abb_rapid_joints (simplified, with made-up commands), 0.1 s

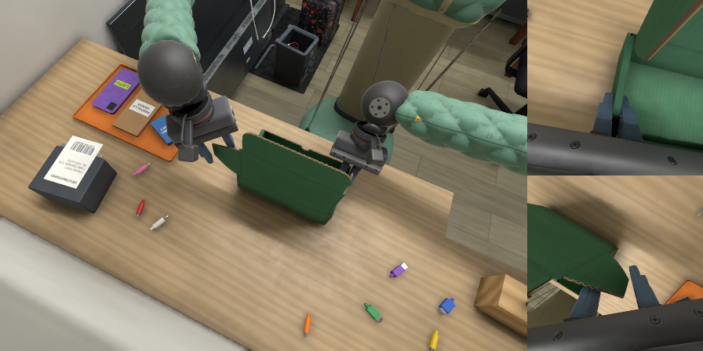R joints 54 38 -47 98 77 -102 2, 799 -198 154, -8 25 -96, 71 -66 -23, 40. L joints 81 34 -107 122 38 -82 105, 678 46 51, 54 6 -84, 12 -99 0, 9. Torso joints 739. Base. Camera 1015 2 677, -38 -17 -91, -52 85 6
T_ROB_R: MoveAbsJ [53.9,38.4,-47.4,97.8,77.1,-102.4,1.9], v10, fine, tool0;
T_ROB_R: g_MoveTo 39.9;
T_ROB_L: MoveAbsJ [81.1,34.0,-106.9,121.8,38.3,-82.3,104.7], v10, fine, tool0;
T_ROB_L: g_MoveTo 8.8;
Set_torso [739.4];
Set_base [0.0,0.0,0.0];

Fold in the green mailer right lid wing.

T_ROB_R: MoveAbsJ [53.1,38.5,-46.8,99.2,76.0,-101.4,6.7], v60, fine, tool0;
T_ROB_R: g_MoveTo 30.8;
T_ROB_L: MoveAbsJ [80.9,34.0,-107.0,121.6,38.1,-82.1,104.9], v20, fine, tool0;
T_ROB_L: g_MoveTo 0.0;
Set_base [0.1,0.1,0.0];
